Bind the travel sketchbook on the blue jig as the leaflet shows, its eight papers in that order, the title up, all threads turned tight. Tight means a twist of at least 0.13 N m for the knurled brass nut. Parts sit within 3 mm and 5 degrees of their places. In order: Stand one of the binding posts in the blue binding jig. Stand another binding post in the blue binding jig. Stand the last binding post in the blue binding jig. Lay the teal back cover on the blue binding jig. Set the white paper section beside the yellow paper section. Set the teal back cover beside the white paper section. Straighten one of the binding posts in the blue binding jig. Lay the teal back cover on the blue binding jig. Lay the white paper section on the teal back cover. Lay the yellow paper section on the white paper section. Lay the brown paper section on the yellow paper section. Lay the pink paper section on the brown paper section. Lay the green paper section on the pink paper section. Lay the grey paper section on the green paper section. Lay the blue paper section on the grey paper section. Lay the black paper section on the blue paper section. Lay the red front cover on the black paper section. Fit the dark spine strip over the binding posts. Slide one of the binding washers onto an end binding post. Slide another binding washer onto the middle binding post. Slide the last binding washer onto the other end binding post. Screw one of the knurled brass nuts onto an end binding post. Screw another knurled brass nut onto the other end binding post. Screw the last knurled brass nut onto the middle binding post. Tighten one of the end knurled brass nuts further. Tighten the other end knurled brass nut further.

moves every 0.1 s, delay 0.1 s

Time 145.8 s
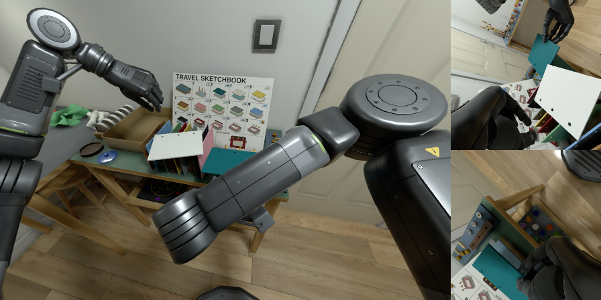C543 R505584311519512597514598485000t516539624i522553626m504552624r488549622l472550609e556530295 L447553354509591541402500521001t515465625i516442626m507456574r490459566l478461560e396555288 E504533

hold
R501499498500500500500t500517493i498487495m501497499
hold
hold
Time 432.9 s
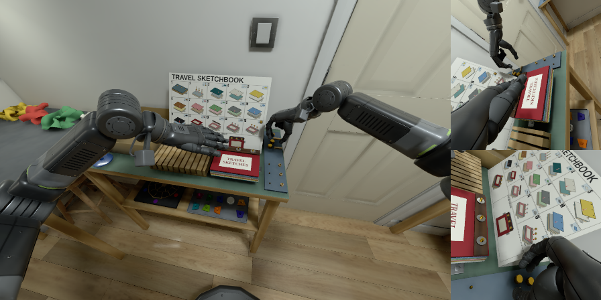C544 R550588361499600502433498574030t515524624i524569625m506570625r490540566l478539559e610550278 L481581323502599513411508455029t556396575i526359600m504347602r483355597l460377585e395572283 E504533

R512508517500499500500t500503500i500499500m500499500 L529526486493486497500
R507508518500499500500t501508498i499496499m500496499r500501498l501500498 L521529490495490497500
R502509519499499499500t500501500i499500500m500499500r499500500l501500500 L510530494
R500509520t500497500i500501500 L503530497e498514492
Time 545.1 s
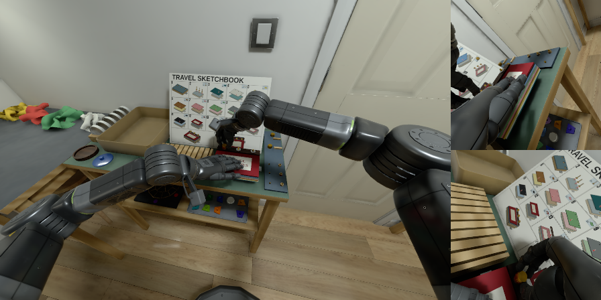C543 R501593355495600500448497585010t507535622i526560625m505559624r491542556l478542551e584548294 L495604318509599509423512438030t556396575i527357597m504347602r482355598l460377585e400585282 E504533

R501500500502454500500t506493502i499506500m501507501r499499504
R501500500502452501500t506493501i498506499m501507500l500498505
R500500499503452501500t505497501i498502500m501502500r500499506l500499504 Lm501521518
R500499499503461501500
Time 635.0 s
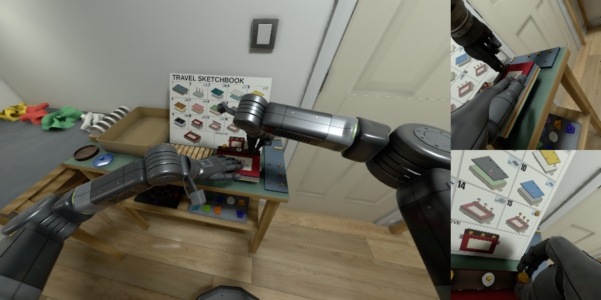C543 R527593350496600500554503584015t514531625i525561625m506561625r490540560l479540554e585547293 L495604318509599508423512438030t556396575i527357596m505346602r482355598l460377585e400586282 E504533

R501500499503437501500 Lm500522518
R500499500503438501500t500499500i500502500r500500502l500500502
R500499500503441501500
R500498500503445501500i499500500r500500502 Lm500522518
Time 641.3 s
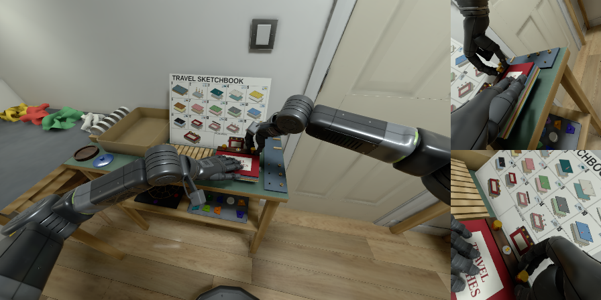C543 R527593350496600499451499587022t514529624i524565625m506565625r490540561l478540555e604548283 L495605319509599508423512438030t556396575i527357596m504347602r482355598l460377585e400586282 E504533

R500499501502452501500r500500502l501499504
R500499500503451501500r500500502e485523510
R500499500503447501500r500500502e473526516
R500500499503447501500r500500502
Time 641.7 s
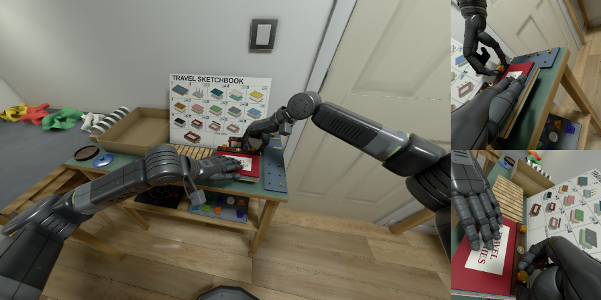C543 R527593350496600499409496541022t515528624i524565625m506565625r490540564l479539559e603555284 L495605319509599508423512438030t556396575i527357596m504347602r482355598l460377585e400586282 E504533

R499500499502464501500r500500502
R500499499501484500500
hold
R501499500
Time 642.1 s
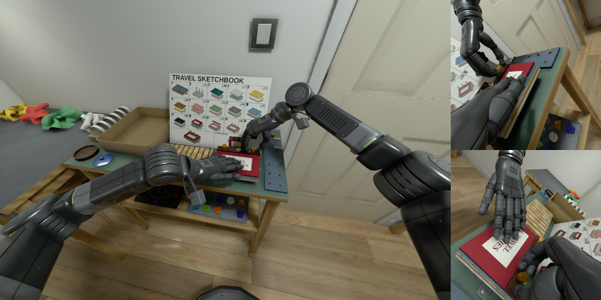C543 R527593350495600499400495502022t515528624i524565625m506565625r490540566l479539560e594559289 L495604318509599508423512438030t556396575i527357596m505347602r482355598l460377585e400586282 E504533

hold
Rt500504500i500495500m500496500
hold
Rt500504500i500495500m500496500
Rt500504500i499495500m500495500
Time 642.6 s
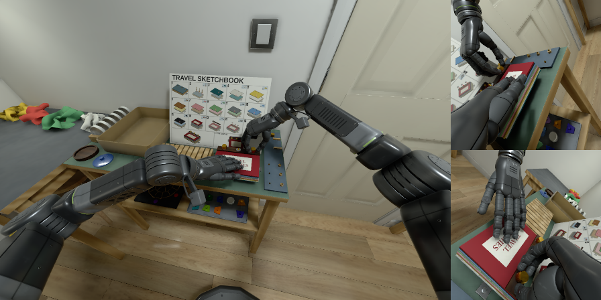C543 R527593350495600499400495502016t515531624i524562625m506562625r490540566l479539560e594559289 L495604318509599508423512438030t556396575i527357596m504347602r482355598l460377585e400586282 E504533

Ri499499500m500501500
Rt501504499i499497499m500498499
Rt501513496i499493497m500494497r500500497l500501498
Rt502518493i498490496m500490496l501500497
R500500500500513500500t501514495i499492497m500493497r500500497l501500497
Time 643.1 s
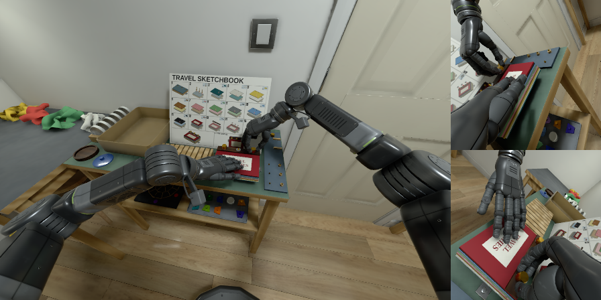C543 R527593350495600499400495502012t515533624i524560626m506561625r490540566l479539559e594559289 L495604318509599508423512438030t556396575i527357596m504347602r482355598l460377585e400586282 E504533

R501500500499533499500t501514495i498491497m500492497r500500497l501500497
R501499499498549500500r500500497
R501499499498553500500t502515495m499492497r500500497l500500498e528486484
R500499500498552501500t503517494i498490497m499490496r500500497l500500498
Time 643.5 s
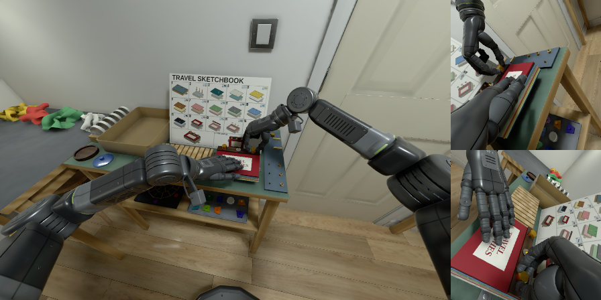C543 R527593350496600499406497535011t514534624i524559625m507560625r490540561l479539555e601559286 L495604319509599508423512438030t556396575i527357596m504347602r482355598l460377585e400586282 E504533

R500499500498551500500t504520493i498489496m499489495l500500498
R500499501498550500500t505521492r500501497l500501498e499491501 Lm500522519
R501499501498546500500
R501499501499536500500l500501499
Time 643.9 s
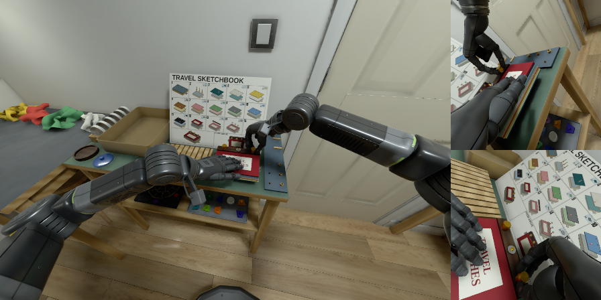C543 R527593350496600499448498585010t513534624i524558625m506560625r491540558l479539553e605553283 L495604319509599508423512438030t556396575i527357596m504346602r482355598l460377585e400586282 E504533

R501499501499527500500r499501499l500501499
R501499501499522500500
R501499501499521500500
R501499501499521500500t505522492r500502499l500501499
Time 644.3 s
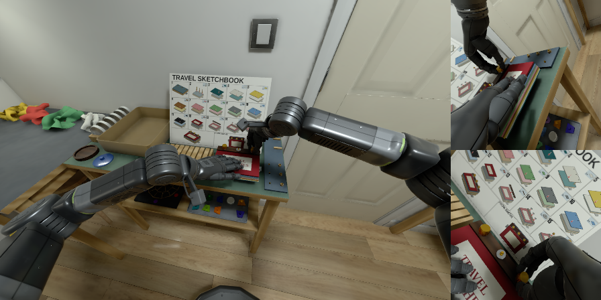C543 R527593350495600500485499599010t514534624i524558625m506559625r490541557l478541552e602552286 L495604319509599508423512438030t556396575i527357596m504346602r482355598l460377585e400586282 E504533

R501499501498525500500e484493509
R501499501497539500500
R501499501497553499500
R501499501497561499500e449494521
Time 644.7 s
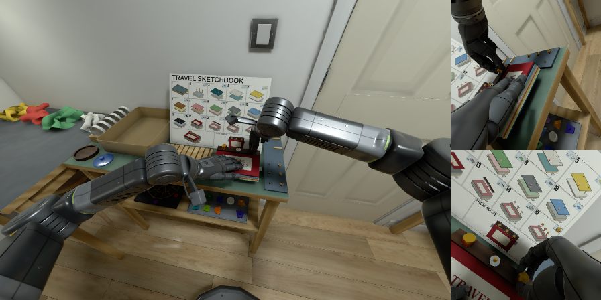C543 R527593350495600499520502598010t513534624i524558625m506559624r490543556l478542551e595551289 L495604319508599508423512438030t556396575i527357596m504346602r482355598l460377585e400586282 E504533

R501499500497556499500t507522491e451487517 Lm501523519
R502499500498536499500
hold
R502499499499504500500
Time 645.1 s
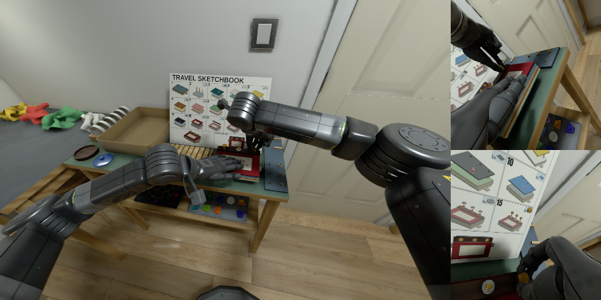C543 R527593350496600500577503564010t512533624i524557625m506559624r490543556l478542551e579547295 L495604319509599508423512438030t556396575i527357596m505347602r482355598l460377585e400586282 E504533

hold
Rt509523491i498492497 Lm500523519
Rt508521493i498493498m500492497
Rt503510498i499497499m500496499e499495500
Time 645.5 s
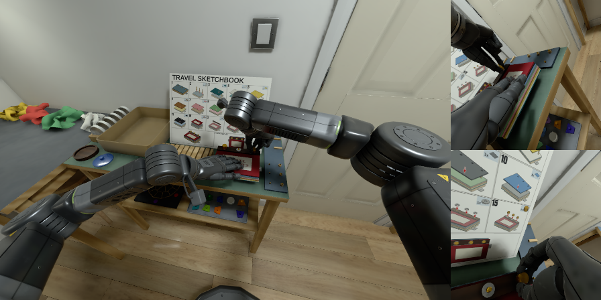C543 R527593350496600500579503562010t513533624i524557625m506559624r490543556l478542551e578547295 L495604318509599508423512438030t556396575i527357596m505347602r482355598l460377585e400586282 E504533

Rt499500500i500500499m499500500 Lm500522518
R501499500t499499500i500501500m500501500e500491499
R501499500499499501500t500502500i500499500m500499500e501491499
R501499499500484501500t500502499i500499500m501500500e515491495 Lm500522518
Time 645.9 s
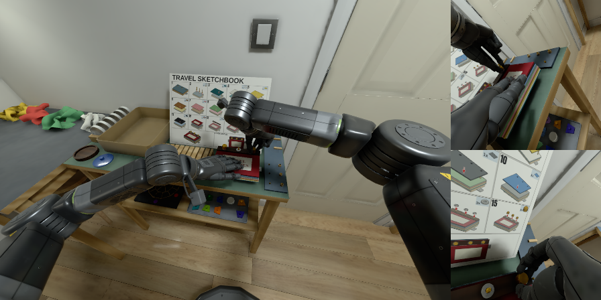C543 R527593351496600500579503562013t512531624i524558624m506559625r490543556l478542551e578546295 L495604319509599508423512438030t556396575i527357596m505347602r482355598l460377585e400586282 E504533

R500499499501462501500t501500499i500501500m500502500
R501500499503444500500t501497499i500505500m500505500
R501499499503438500500m500505499e550503479
R501500498503437500500m500503500
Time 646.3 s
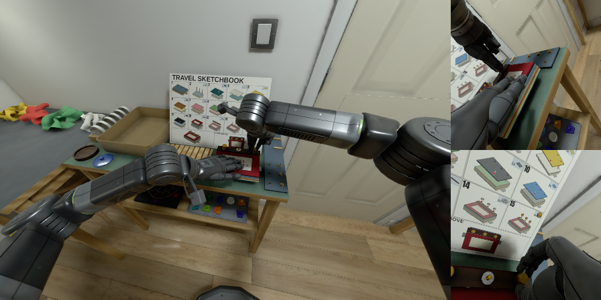C543 R527593350495600499549503587016t513529624i524560625m506561625r490543556l478542551e588544292 L495604318509599508423512438030t556396575i527357596m504347602r482355598l460377585e400586282 E504533

R500499498503439501500t501500500i500502500r500498504l500499503
R501500499503442501500r500499503e532508481
R501499500503447501500i499502500r500498507l501498506
R500499500502451501500t501500500m500501500r500500504l500499503
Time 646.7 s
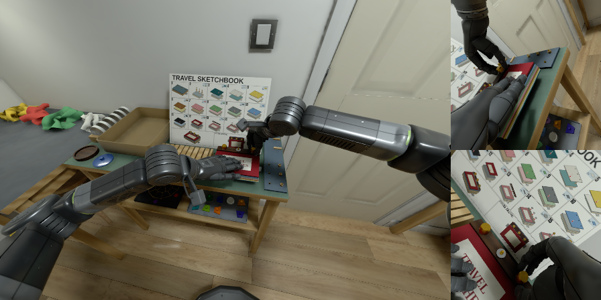C543 R527593350496600499472500596021t514528624i524564625m506565625r490542558l478541553e603547284 L495604319509599508423512438030t556396575i527357596m504347602r482355598l460377585e400586282 E504533

R500499500502453501500t501500501r500500504 Lm500521518
R500499501502453501500r500500502l500500502
R500499501503452501500r500500502e485525510
R500499500503448501500r500500502e473527516
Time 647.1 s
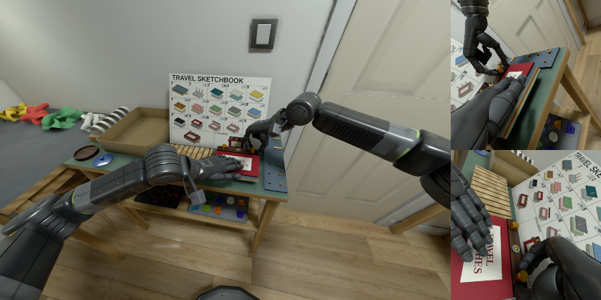C543 R528593350496600499421497561022t514528624i524565625m506565625r490541563l478540556e605551283 L495604319509599508423512438030t556396575i527357596m504347602r482355598l460377585e400586282 E504533

R500500499503448501500r500500502l501500502
R500500499502463501500r500499501 Lm501521519
Rr500499501
Rl500499501
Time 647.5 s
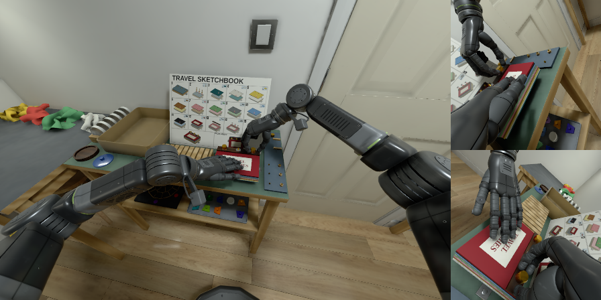C543 R527593350494600499400494505022t515528625i524565625m506565625r490541566l479540559e595559289 L495605319508599508423512438030t556396575i527357596m504346602r482355598l460377585e400586282 E504533

Lm500520518
Rt500502499i500501500
Rt500506500i500497501m500496501
hold
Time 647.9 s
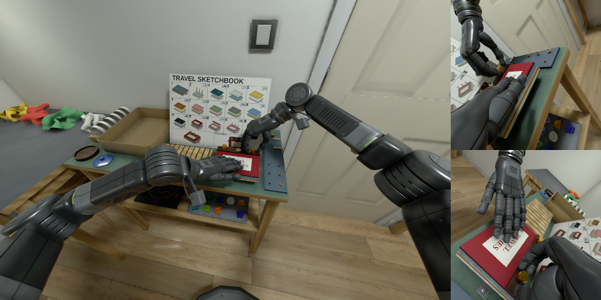C543 R528593350495600499400495502021t515529624i524565625m506565625r490540566l478539560e594559289 L495605319509599508423512438030t556396575i527357596m504346602r482355598l460377585e400586282 E504533

Ri500496500m500495500 Lm500520517
Rt500505500i500493500m500494500
Rt500501499i500497499m500498499
Rt501510497i499495498m500495498r500500499l500501499 Lm500521518
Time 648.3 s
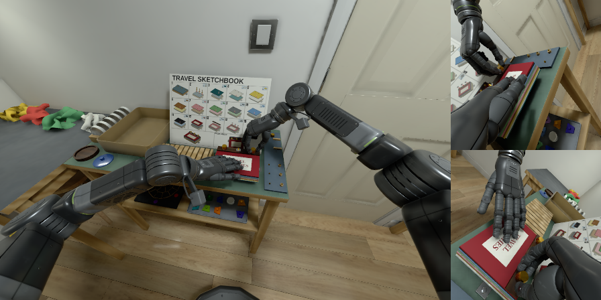C543 R528593351495600500400495502013t515533625i524561626m506561626r490540566l478539560e594559289 L495605319509599508423512438030t556396575i527357596m504346602r482355598l460377585e400586282 E504533

Rt502519493i498492496m499492495r500500497l501500497
Rt503524491i498489496m499489495
R500499499499513499500r500500497l501501497
R500499500499533499500i498488496r500500497l501501497 Lm501522518
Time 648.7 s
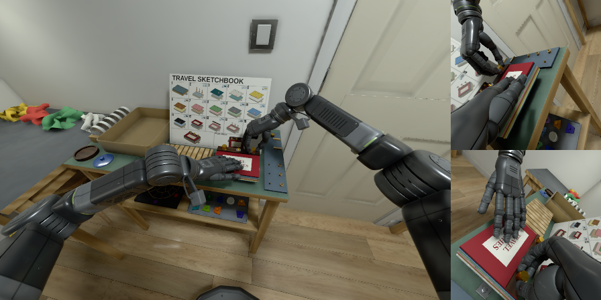C543 R528593350495600499400495502010t515535624i524561625m506560625r490540564l479539557e594559289 L495605319509599508423512438030t556396575i527357596m504346602r482355598l460377585e400586282 E504533

R500499499498548499500r500500497
R500499499498552501500r500500497l500500498e529487483
R500499500498550501500
R500499501498548500500t507521492m500489495r500501497l500500498
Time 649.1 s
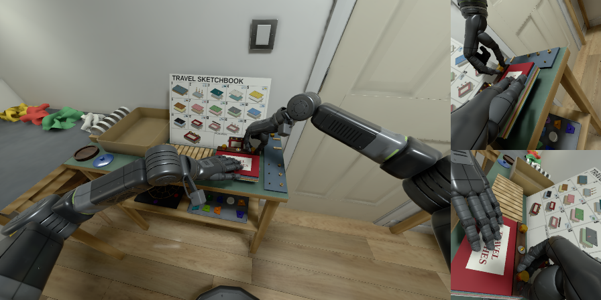C543 R527593350496600499418497557009t512536624i524560625m505561625r490540560l479540554e603557284 L495605319508599508423512438030t556396575i527357596m504347602r482355598l460377585e400586282 E504533

R500499501498549500500e500490500
R501498501498547500500
R501498501499537500500t509522492i498491497r499501498l500501499
R501498501499528499500
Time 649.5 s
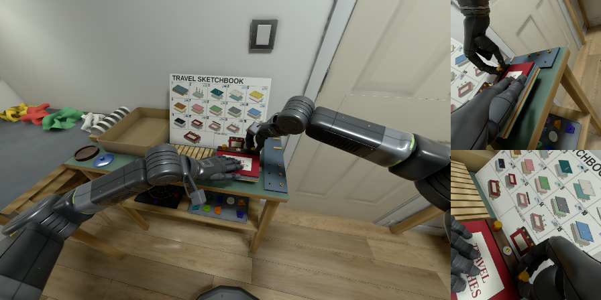C543 R527593350495600499465499594009t511536624i524559625m506560625r490541558l479540553e605552283 L495605319508599508423512438030t556396575i527357596m505347602r482355598l460377585e400586282 E504533

R501498501499523499500 Lm500522519
R502498501499522500500t509522491r500501499l500501499
R501499501499521500500
R502499501499523500500 Lm500522519
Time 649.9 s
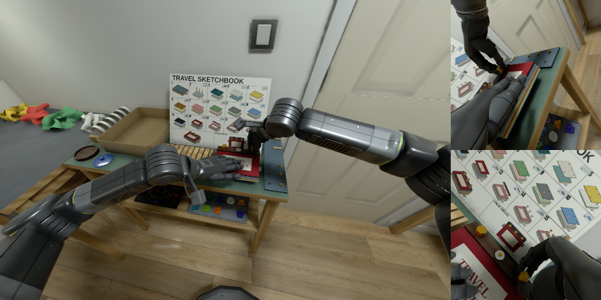C543 R527593350495600500493500600009t512535624i524559625m506560625r490542556l478541551e601551286 L495605319508599508423512438030t556396575i527357596m504346602r482355598l460377585e400586282 E504533

R501499501497536499500e474491514
R501499501496551499500
R501499501496561499500t510522491i497490496r500501500 Lm501522519
R501499501497561499500e447488519
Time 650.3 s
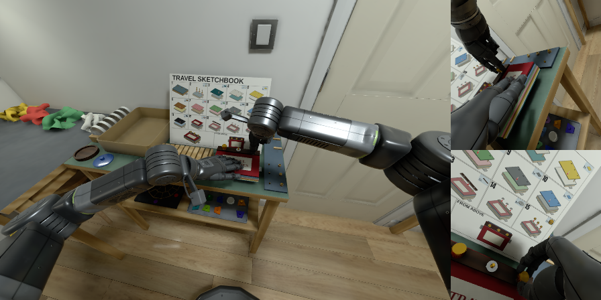C543 R527593350494600499542503591009t512535624i524559625m506560625r490542556l478542551e592549290 L495605319508599508423512438030t556396575i527357596m504346602r482355598l460377585e400586282 E504533

R502498500498542499500
hold
hold
Rt511524491i498492497m500490496
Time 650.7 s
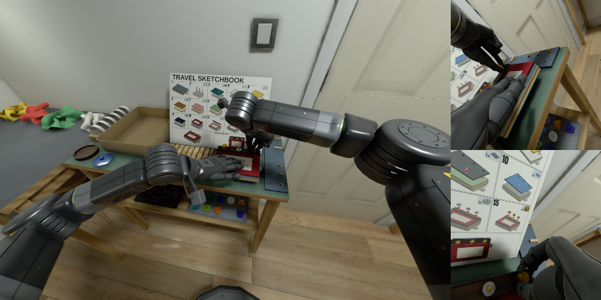C543 R527593350495600500578504562010t512534624i524558625m506560625r490543556l478542551e579546295 L495604318509599508423512438030t556396575i527357596m505346601r482355598l460377585e400586282 E504533

hold
Rt506512496i499496498m500495498e498495500
Rt499500500i500499500m499500500 Lm500523519
R502499500499501500500t500499500i500501500m499501500e497490500
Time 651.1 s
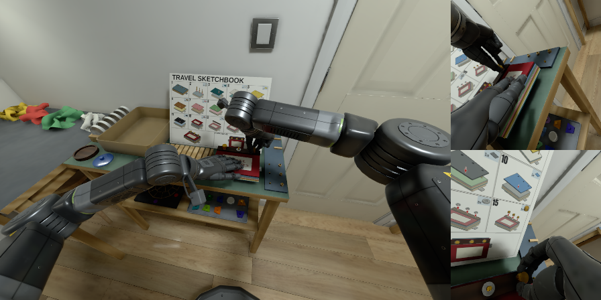C543 R527593350495600500578504562011t512534624i524559625m506560625r490543556l478542551e579545295 L495604318509599508423512438030t556396575i527357596m505346602r482355598l460377585e400586282 E504533

R501499499t500499500i500502500m500502500e498491500
R501499499500488500500t501501500i500501500m500501500e509491497
R500499499501466500500t501501500i500501500m500501500 Lm500522519
R502499499502448500500t501497499i500504500m500503500
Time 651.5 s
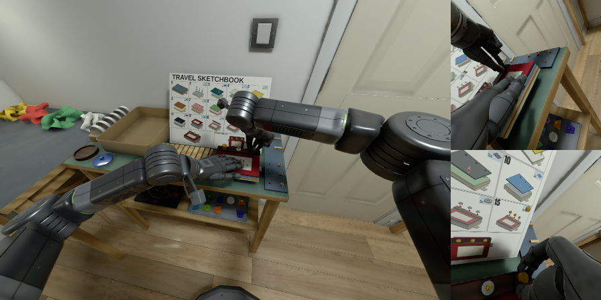C543 R527593350495600500573504569015t512531625i524561625m506561625r490543556l478542551e579542294 L495604318509599508423512438030t556396575i527357596m505347602r482355598l460377585e400585282 E504533

R502499499503439500500i500503500e551504479
R502499499503438500500t500497499i500502500
R501499499503439501500t501498500r500498503l501498502
R500500499503442501500i500501500m500501500r500497504l501497503e533508481 Lm500522518
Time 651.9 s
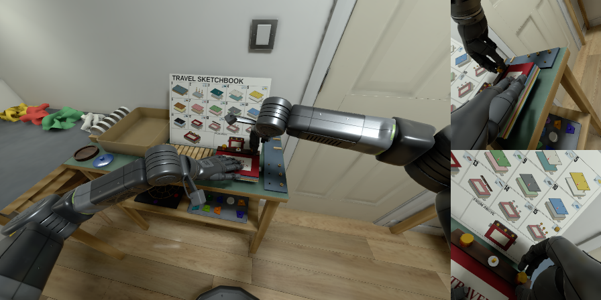C543 R527593350496600499505501600021t512528624i524563625m506564625r490543556l478542551e596543288 L495605319509599508423512438030t556396575i527357596m504347602r482355598l460377585e400586282 E504533

R500500500503446501500t502500500r500498506l500498505
R500499500503450501500
R501499500502453501500t502501500r500500503l500500503
R501499500502454501500r500500502
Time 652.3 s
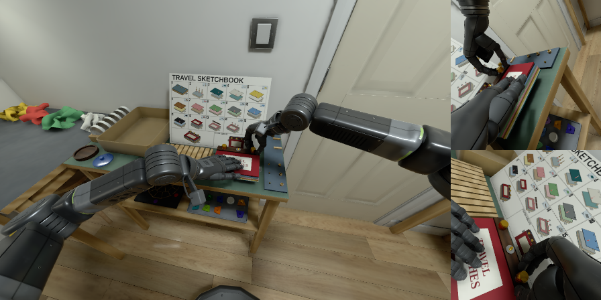C543 R527593350496600499440498580022t514528624i524564625m506565625r490540562l478539556e605546283 L495604319509599508423512438030t556396575i527357596m504347602r482355598l460377585e400586282 E504533

R500499500503453500500i500501501r500500502l501500502e487527509 Lm501521518
R499499500503448500500r500500502e474535516
R500500500503446500500r500500502l500500502 Lm501521517
R500500499502460501500r500500502
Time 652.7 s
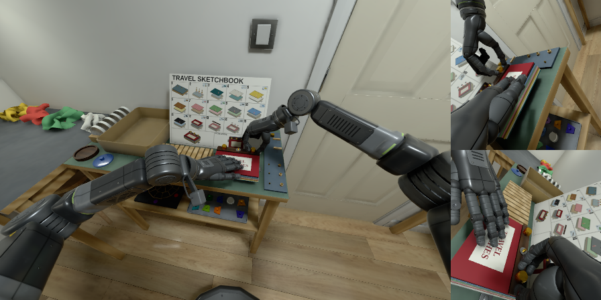C543 R527593350496600500404496529022t515528624i524565626m506565625r490540565l479539558e601556285 L495604319509599508423512438030t556396575i527357596m504347602r482355598l460377585e400585282 E504533

R500499499501480501500l500500501
R500499499
hold
hold
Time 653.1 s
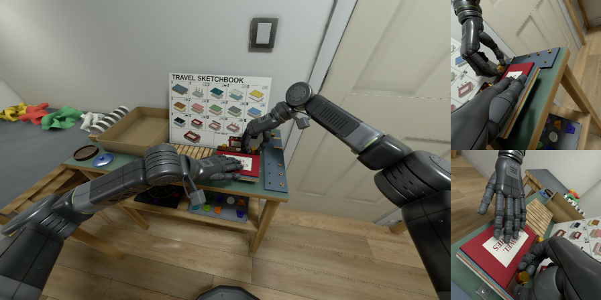C543 R527593350495600499400495502022t515528624i524565626m506565625r490540566l478539559e594559289 L495604318509599508423512438030t556396575i527357596m504347602r482355598l460377585e400585282 E504533

Rt500503500i500494499m501496500
hold
Rt500503501i500494500m500495500
Rt500503500i499500500m499500500
Rt500503500i499501500m500501500 Lm500521518
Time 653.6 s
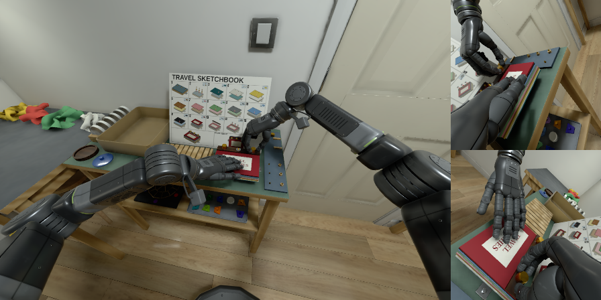C543 R527593350495600499400495502015t515531624i524561625m507562625r490540566l478539559e594559289 L495604318509599508423512438030t556396575i527357596m504347602r482355598l460377585e400585282 E504533

Rt500501500i499499500m500499500
Rt500508498i499493499m500495499r500500499l500500499
Rt501515495i499489497m500491497r500500497l501500497
R501500500500509500500t502518494i498488496m500490496
R501500500499527499500t502519494i498488496m499490496r500500497l501501497
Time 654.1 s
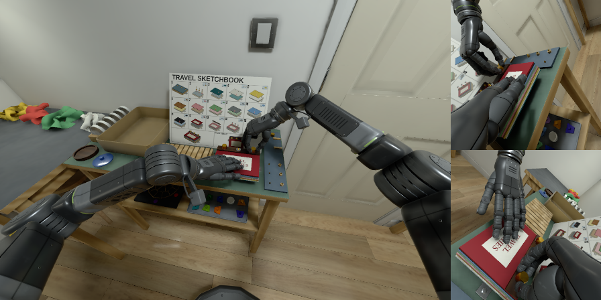C543 R527593350495600499400495502012t515533624i524560626m506561625r490540565l479539558e594559289 L495604318508599508423512438030t556396575i527357596m504347602r482355598l460377585e400585282 E504533

R501499499498543499500t502519493r500500497l501501497
R501499499498551500500t503521492i498488496m499489495r500500497
R501499500498552500500t505524490i497486495m500487494r500500497l500500498 Lm501521519
R501499500498550500500t508524490i497487495m500486493r500500497l500500498e511491493
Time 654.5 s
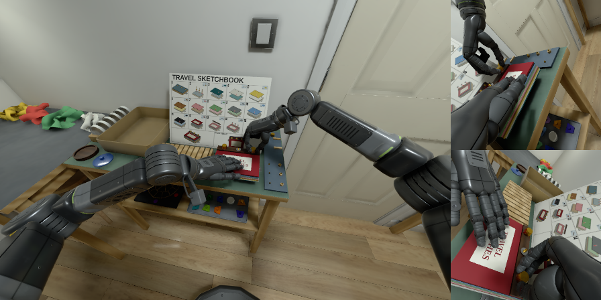C543 R527593350496600499411497546009t511535623i525558625m506561626r490540561l479540555e602558284 L495604318508599508423512438030t556396575i527357596m504347602r482355598l460377585e400586282 E504533

R501499501498547500500t510523491m499484493l500500498e502497499
R501499501499538500500t513523490r500501497l500501498 Lm501521519
R501498501500528500500
R502498501500521500500t514524490
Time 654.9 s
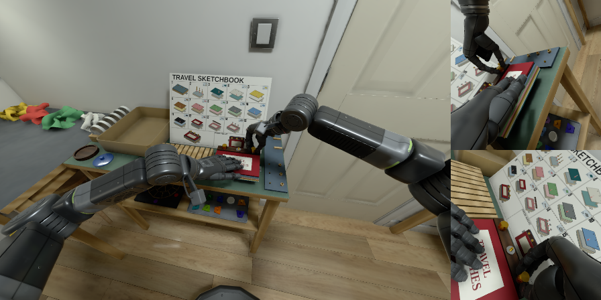C543 R527593350495600499452499588007t508536623i525555625m506561626r491541558l479540552e605556283 L495604318509599508423512438030t556396575i527357596m505346601r482355598l460377585e400586282 E504533

R502498501499519500500t515524490r499501499l500501499 Lm500522519
R502498501499518499500
R502498501499518499500 Lm500522519
R502498500499518499500t515524490i496489495m500485492r500502499 Lm500522518
